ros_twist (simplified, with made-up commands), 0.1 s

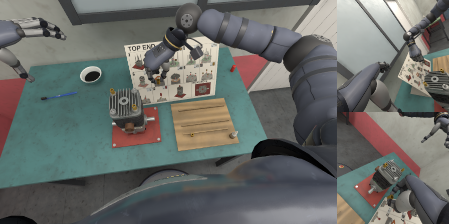R 475 -82 266, -1 0 -100, -8 100 0, 1, tips 16 35 125, 16 59 125, 7 44 67, -10 41 59, -21 41 54. L 500 201 423, 21 -36 -91, -45 79 -42, 96, tips 15 23 117, 21 -116 117, 4 -117 119, -12 -118 115, -28 -114 94. Base. Head -16 63. Camera 111 -17 731, 43 -12 -89, -27 -96 0

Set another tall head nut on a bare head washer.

right_twist: {linear: {x: -0.022, y: 0.249, z: 0.070}, angular: {x: 0.00, y: 0.00, z: 0.00}}
right_gripper: {position: 0.000}
right_thumb: {thumb_x: 0.000, thumb_y: 0.000, thumb_z: 0.000}
right_index: {index_x: 0.000, index_y: 0.000, index_z: 0.000}
right_middle: {middle_x: 0.000, middle_y: 0.000, middle_z: 0.000}
right_ring: {ring_x: 0.000, ring_y: 0.000, ring_z: 0.000}
right_little: {little_x: 0.000, little_y: 0.000, little_z: 0.000}
left_twist: {linear: {x: 0.000, y: 0.000, z: 0.000}, angular: {x: 0.00, y: 0.00, z: 0.00}}
left_gripper: {position: 0.096}
left_thumb: {thumb_x: 0.000, thumb_y: 0.000, thumb_z: 0.000}
left_index: {index_x: 0.000, index_y: 0.000, index_z: 0.000}
left_middle: {middle_x: 0.000, middle_y: 0.000, middle_z: 0.000}
left_ring: {ring_x: 0.000, ring_y: 0.000, ring_z: 0.000}
left_little: {little_x: 0.000, little_y: 0.000, little_z: 0.000}
cmd_vel: {linear: {x: 0.000, y: 0.000}, angular: {z: 0.00}}
head: {pan: 0.00, tilt: 0.00}
